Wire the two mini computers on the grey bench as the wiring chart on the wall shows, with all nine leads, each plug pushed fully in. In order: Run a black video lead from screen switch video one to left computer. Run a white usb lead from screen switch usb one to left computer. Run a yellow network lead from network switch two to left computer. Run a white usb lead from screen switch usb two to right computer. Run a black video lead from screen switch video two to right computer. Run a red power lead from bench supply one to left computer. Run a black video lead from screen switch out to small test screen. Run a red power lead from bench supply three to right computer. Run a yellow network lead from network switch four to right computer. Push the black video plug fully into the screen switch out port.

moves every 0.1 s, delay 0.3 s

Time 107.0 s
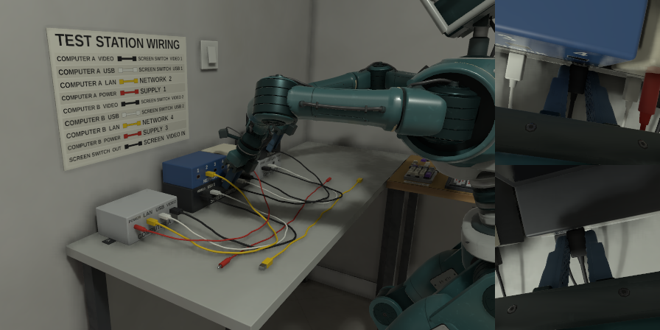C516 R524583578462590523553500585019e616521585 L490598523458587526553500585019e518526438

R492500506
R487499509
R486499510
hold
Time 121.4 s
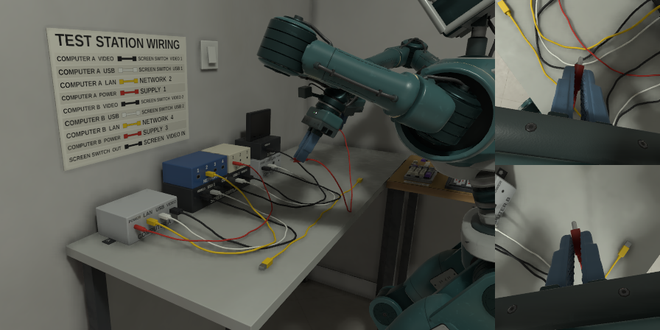C516 R579563572488587549597500524010e644502590 L536563477451586490482501598009e521500422

R477512516500483501500 L490501552500518499500
R478514515500483500500 L484505551500518500500
R478514514500483500500 L478508548501518501500
R478514514500483501500 L474510545501518500500
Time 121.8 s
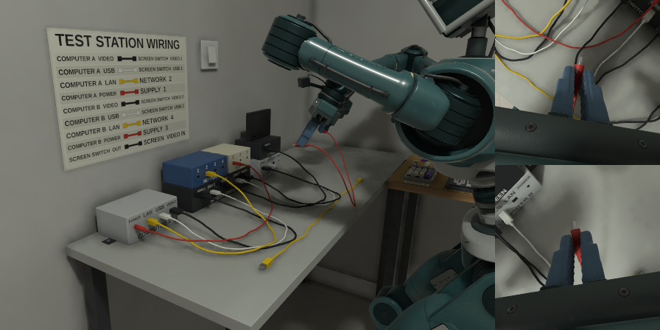C516 R569566579478587545589499546010e646507592 L539560497450587502506501600009e524499437

R478516514500482501500 L471512544501518500500
R478517515500483500500 L469513543501517500500
R478519515500486500500 L467514539501512500500
R477521514500489500500 L466514534501506501500
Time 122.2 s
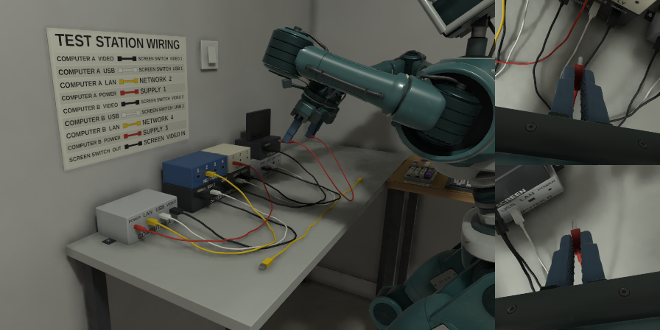C516 R559572586467587537574499567010e646512593 L532562519453587516533501594009e524504445

R480519512500493500500e484505498 L470511525
R486515509 L478508515
R492507504 L487505506
hold
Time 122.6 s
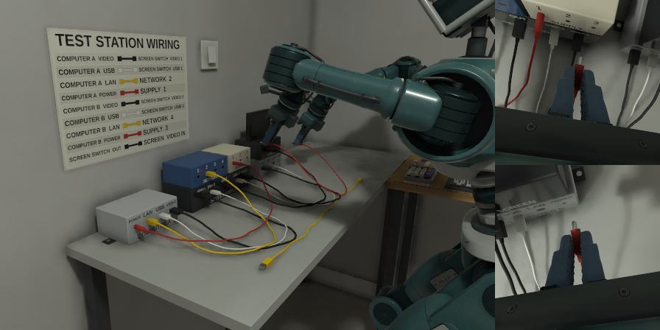C516 R548582594459587528555499584010e642517593 L517569540458587526553500585009e525511453

L499500499500500500500
hold
hold
R499510497 L501510502
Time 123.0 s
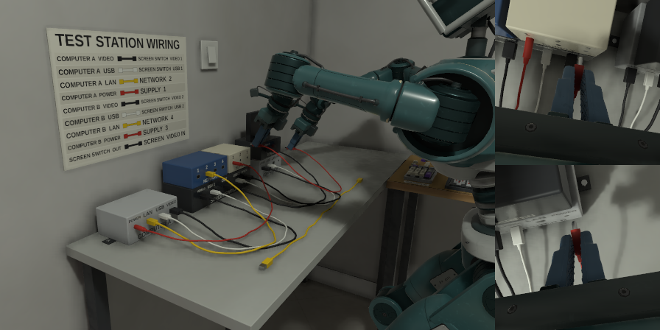C516 R544586596458587527553499585010e638517593 L511571544457586526553500585009e526514455

R497520494499500501500 L503520504
R495524495 L503524505501500501500
R494523496500500501500 L501522505
R494517498 L499517504
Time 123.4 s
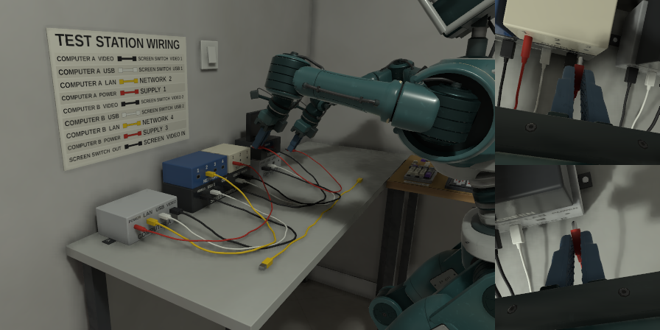C516 R544589595458587527553500585010e638518593 L512574544457587526553500585009e526515456

R494510501 L496510504
R494505504 L494505504
R492502504 L492502505
R492500505 L492500505
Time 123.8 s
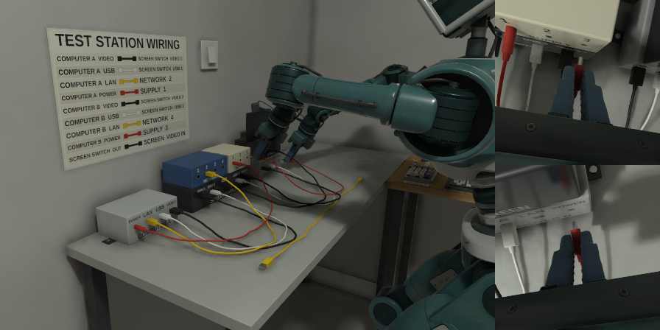C516 R541597594457586527553500585010e634523592 L512582546457586527553500585009e526520458

R492500505 L492499505
L495499503
R496500502
hold
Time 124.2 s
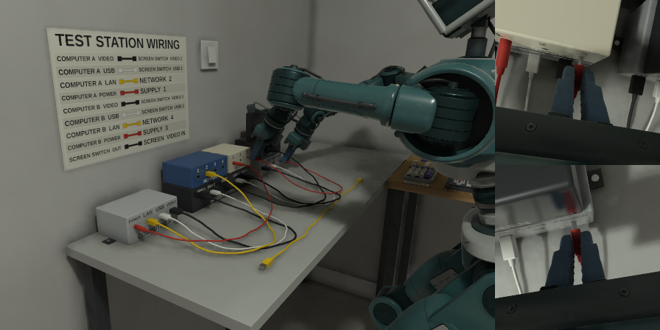C516 R538598596457586526553500585010e631524591 L509583549457586527553500585009e527521460

hold
R495499503 L494499503
R492499505 L492499505
R489498506 L490498506
R488498507 L488498507
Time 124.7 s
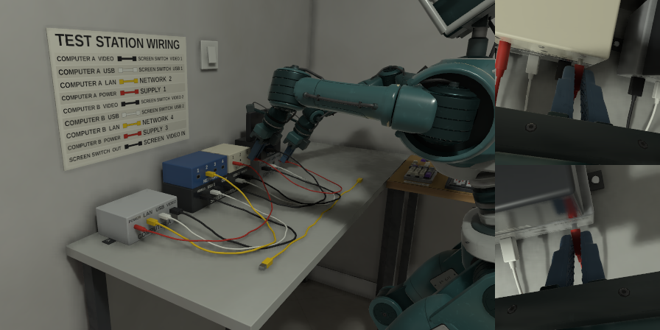C516 R538598596457587526553500585010e630524591 L508583549457586526553500585009e527522461

R489498507
R492498505
R496499502 L496499502
R499499500 L500500499
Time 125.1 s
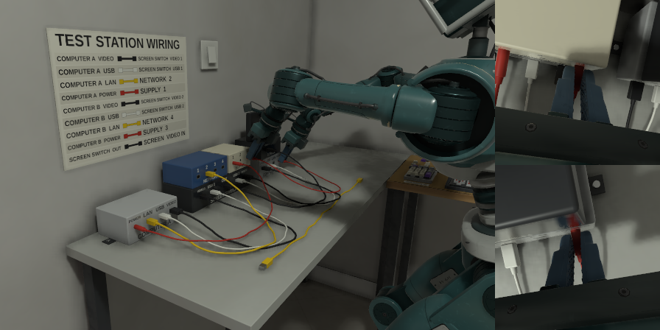C516 R536598597459587526553500585010e628524590 L507583550458587525553500585009e528522462

R500499500 L501500499
hold
hold
R499499500500500501510 L500500499500500500510
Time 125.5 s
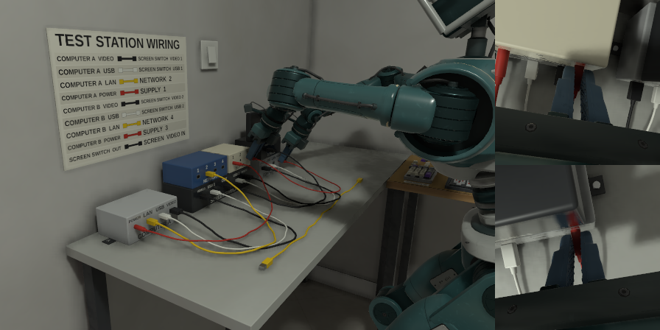C516 R536598597457586526553500585010e629524591 L507583550457586527553500585009e527522461

hold
hold
hold
R504496498 L503494498
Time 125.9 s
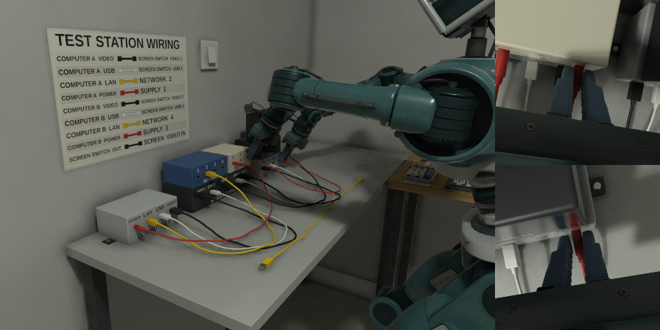C516 R536598597457586526553501585014e629524591 L507583550457586527553500585011e527522461

R510487495 L508485493
R516480491500503500500 L512478481e493480482
R520480487500507500500 L513477466500499500500
R522485486500511500503 L510483457500494500503
